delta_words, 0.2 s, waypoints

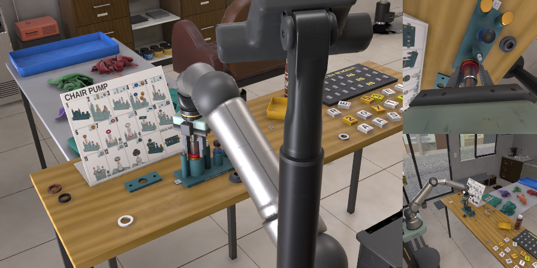R -66 771 1213, 0 100 -1, 87 0 -49, 41. Base. Camera 861, -3 51 86, 100 6 0

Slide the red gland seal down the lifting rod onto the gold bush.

R right 0 open 10 B500500500
